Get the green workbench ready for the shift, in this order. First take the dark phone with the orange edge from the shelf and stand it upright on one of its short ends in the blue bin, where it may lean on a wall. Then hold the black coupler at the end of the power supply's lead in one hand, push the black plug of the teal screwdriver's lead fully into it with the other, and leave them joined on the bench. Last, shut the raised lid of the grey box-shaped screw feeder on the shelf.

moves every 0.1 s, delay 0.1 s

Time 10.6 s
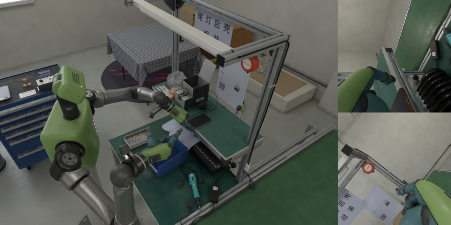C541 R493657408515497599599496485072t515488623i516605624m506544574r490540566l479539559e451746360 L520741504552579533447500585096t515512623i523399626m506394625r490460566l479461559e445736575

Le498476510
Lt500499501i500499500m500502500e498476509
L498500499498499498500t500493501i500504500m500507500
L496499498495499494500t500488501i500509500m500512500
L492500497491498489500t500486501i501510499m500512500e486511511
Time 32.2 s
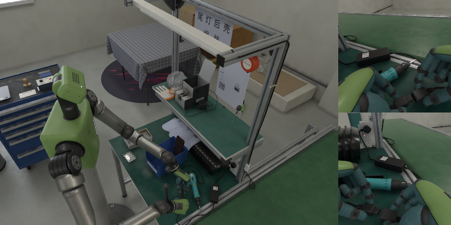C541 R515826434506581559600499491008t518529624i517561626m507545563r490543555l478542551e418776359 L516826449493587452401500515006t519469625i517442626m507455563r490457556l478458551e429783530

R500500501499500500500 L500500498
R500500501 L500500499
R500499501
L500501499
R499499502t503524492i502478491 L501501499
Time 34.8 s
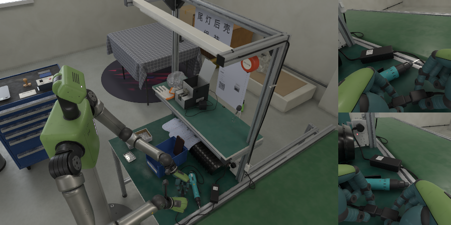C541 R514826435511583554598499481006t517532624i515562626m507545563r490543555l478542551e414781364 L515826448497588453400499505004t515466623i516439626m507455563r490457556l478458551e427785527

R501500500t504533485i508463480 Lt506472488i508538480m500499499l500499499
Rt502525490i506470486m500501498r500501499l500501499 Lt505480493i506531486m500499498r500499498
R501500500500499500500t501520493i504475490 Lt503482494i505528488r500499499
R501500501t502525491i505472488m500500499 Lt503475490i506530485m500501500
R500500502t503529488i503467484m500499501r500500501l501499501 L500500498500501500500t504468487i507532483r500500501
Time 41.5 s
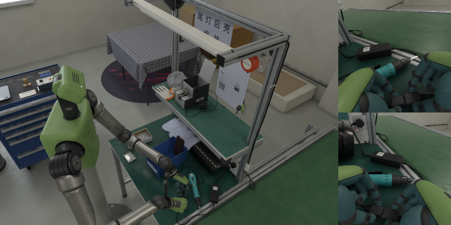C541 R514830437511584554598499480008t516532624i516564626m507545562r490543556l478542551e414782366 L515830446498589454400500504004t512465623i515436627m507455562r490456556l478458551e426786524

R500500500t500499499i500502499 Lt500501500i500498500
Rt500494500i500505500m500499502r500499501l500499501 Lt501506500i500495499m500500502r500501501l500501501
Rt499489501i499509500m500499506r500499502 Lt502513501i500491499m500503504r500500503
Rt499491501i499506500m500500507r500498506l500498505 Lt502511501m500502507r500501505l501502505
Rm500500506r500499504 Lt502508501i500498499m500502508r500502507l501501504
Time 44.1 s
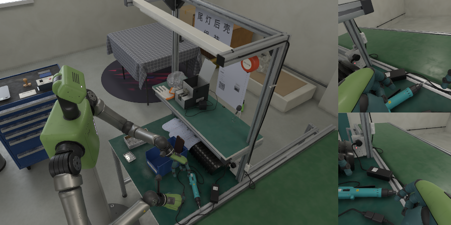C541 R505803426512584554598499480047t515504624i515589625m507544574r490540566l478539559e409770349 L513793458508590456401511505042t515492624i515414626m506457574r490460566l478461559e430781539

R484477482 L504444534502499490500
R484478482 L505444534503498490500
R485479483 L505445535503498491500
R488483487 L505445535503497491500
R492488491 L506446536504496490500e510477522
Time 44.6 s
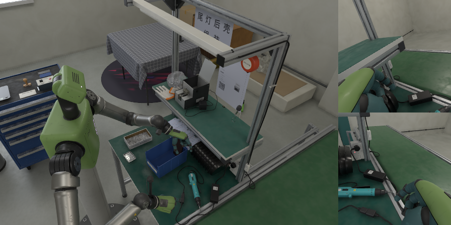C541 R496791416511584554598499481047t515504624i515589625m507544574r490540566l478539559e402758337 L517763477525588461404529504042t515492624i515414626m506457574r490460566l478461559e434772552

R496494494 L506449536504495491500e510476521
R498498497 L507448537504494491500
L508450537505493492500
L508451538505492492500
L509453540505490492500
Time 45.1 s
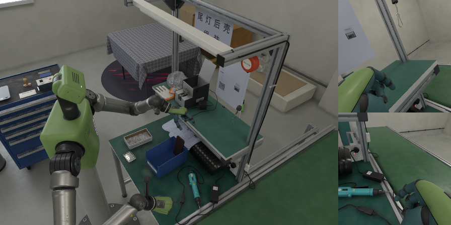C541 R494788413511583554598499481047t515504624i515589625m507544574r490540566l478539559e400752333 L521734497544585471411545497042t515492624i515414626m506457574r490460566l478461559e440760563

L510453541506489492500
L511455543506488493500
L510457545506487493500
L510460548507486493500e503474515
L510463549507486493500
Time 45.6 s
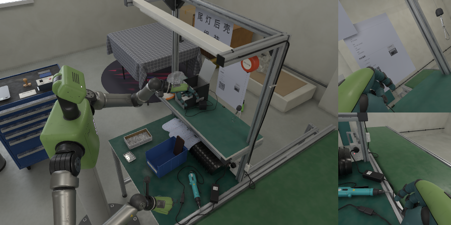C541 R494788413511584554598499481047t515504624i515589625m507544574r490540566l478539559e400752333 L527708521560580491420558485042t515492624i515414626m506457574r490460566l478461559e444746569

L509466553508484493500
L508471552508484494500
L507476554508484494500
L505481554507484494500
L504485547506486495500e492491512
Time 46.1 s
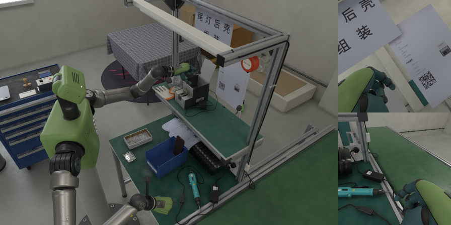C541 R494788413511583554598499481047t515504624i515589625m507544574r490540566l478539559e400753333 L533690551567571520434570473042t515492624i515414626m506457574r490460566l478461559e443736577

L503489536506489496500
L502494522504494498500
L501497511502497499500
L500499504
hold
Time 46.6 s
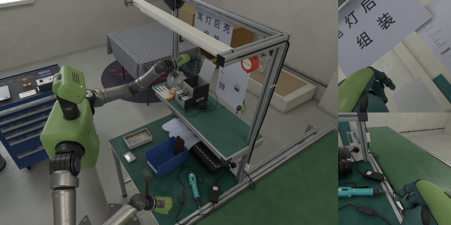C541 R494788413511584554598499481047t515504624i515589625m507544574r490540566l478539559e400753333 L534685569567565537444576469042t515492624i515414626m506457574r490460566l478461559e441732581

R500499500
hold
hold
hold
L507501503
L515501507
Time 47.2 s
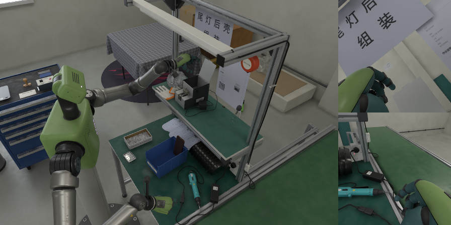C541 R494787413511584554598499481047t515504624i515589625m507544574r490540566l478539559e401752333 L534685569567564538444577469042t515492624i515414626m506457574r490460566l478461559e441732581

L527500513499500501500
L535501517499501502500
L535504518499501502500
L531507516t500498500i500501500
L524511512t500495500i500503500
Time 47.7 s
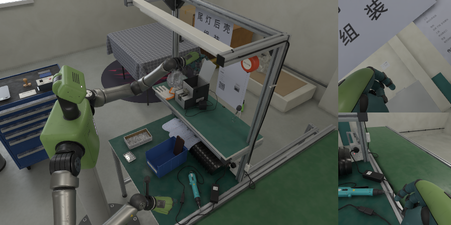C541 R494788413511584554598499481047t515504624i515589625m507544574r490540566l478539559e401752333 L549686576565567536442575468042t515492624i515414626m506457574r490460566l478461559e445729577

L517514508500500500500t500497500i500501500
L510513506t500496500i500504500e499502501
L505512503500500501500t500499500i500501500
L498507500499500501500t500494500i500506500m500500499r500500499l501499499
L493501496499500501500t500492499i500509499m500500497r500500497l501499497
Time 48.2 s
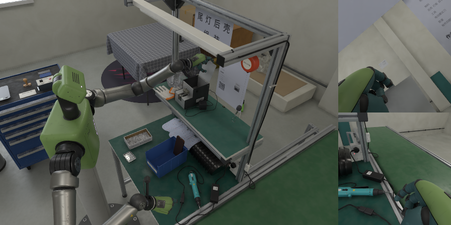C541 R494788413511584554598499481047t515504624i515589625m507544574r490540566l478539559e401752333 L557691580565567536441574468036t515488624i515417626m506457574r490460566l478461559e447730575

L489498494499500502500t501488499i501514499
L487496493t501494499i501509499m500500497r500500497l501500497
L485495492499500501500t501495499i501507499m500500497r500500497l500500498
L484496491499500501500t500501500i500501500m500500497l500500498
L484498491t500499500i500503500m500500497r500500497l500500498
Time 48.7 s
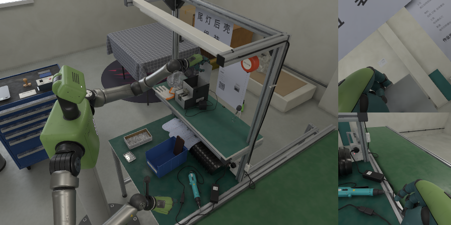C541 R494788413511583554598499481047t515504624i515589625m507544574r490540566l478539559e401752333 L551691577563569535439572466020t516477623i516427625m506457570r491460562l479460555e445730576

L483499491500500501500t500493499i500507499m500500497r500500497l500499498
L482501490t500489498i501511498m500500497l500499498
L481503489499500501500t499500501i499500501m500500507r499500507l500501506
L481506489499500502500t499501502i499499502
L481509490t499502502i499499502e492505507
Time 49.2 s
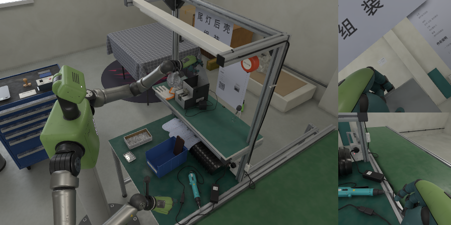C541 R494788413511583554598499481047t515504624i515589625m507544574r490540566l478539559e401752333 L541691572562570534438571466008t516470622i516436624m506457567r490460560l479460554e443733579

L481512490499500501500t500498500i500503500m500499502r500499501e490507508
L483515491499500501500t501490498i501510498m500500498r500499498l500499498
L485518491499500502500t500499500i500501500m500500501r500499500l501500500
L488519493t499502500i499498500m500500501r500500501l500500501
L490521495t499505501i499495501
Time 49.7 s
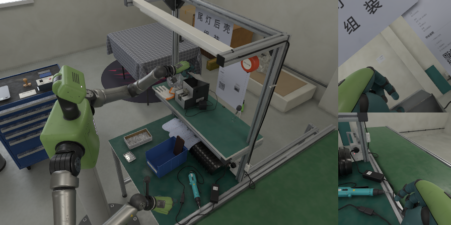C541 R494788413511583554598499481047t515504624i515589625m507544574r490540566l478539559e401752333 L531698566561572533437569465005t516467623i516439625m506457573r490459565l479461558e438738582

L492520496499500501500
L493516496499500502500
L493512496499500502500
L492508495499500503500
L492505495499500503500
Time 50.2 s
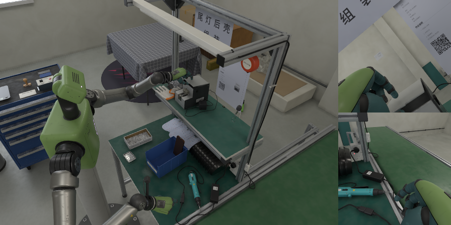C541 R494788413511583554598499481047t515504624i515589625m507544574r490540566l478539559e401752333 L527707564559574532435567464012t515473624i515434626m506456574r490460566l478461560e433743583

L493505495499500502500
L494507497
L496510498
L497511499
L497506498
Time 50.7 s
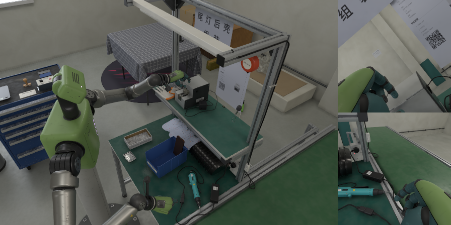C541 R494787413511583554598499481047t515504624i515589625m507544574r490540566l478539559e401752333 L523712562557576531433565463012t515472624i515434626m506456574r490460566l478461560e432745584

L496499498t500502500i500498500e500497502
L492488495499500501500t500508500i500492500e504491501
L486478492t500513500i500487500
L478471487498500504500t500517500i499483500
L472470484496500507500t500518500i499483500
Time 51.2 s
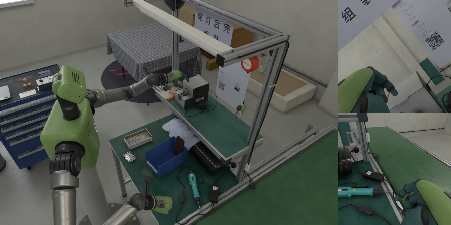C541 R494788413511584554598499481047t515504624i515589625m507544574r490540566l478539559e401752333 L519708559556577531433564463022t515479624i515427626m506456574r490460566l478461560e433743584

L468470481495500509500t500518500i500483500
L467472480494501511500t500518500i500483499e516459499
L475479484496501509500t501517499i501484498e499447516
L483487492497500506500e488452521
L492495498t500505499e490474513
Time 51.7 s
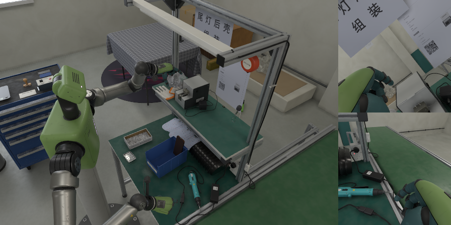C541 R494788413511584554598499481047t515504624i515589625m507544574r490540566l478539559e401752333 L503694550544587524424550459065t515507624i515399625m506456574r490460566l478461560e440724584

Le496490505
L501501500
hold
hold
hold
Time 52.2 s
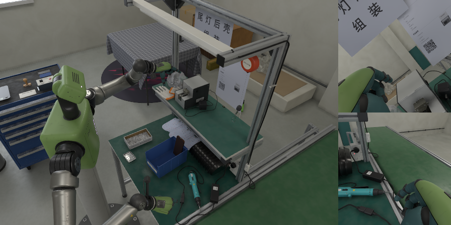C541 R494788413511584554598499481047t515504624i515589625m507544574r490540566l478539559e401752333 L501693549541588523423547458072t515512623i515394624m506456574r490460566l478461560e437718587

hold
hold
hold
hold
hold
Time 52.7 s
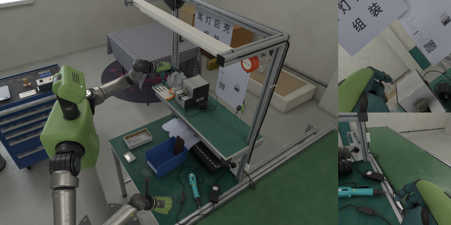C541 R494788413511584554598499481047t515504624i515589625m507544574r490540566l478539559e401752333 L501693549541588523423547458072t515512623i515394624m506456574r490460566l478461560e437718587

done
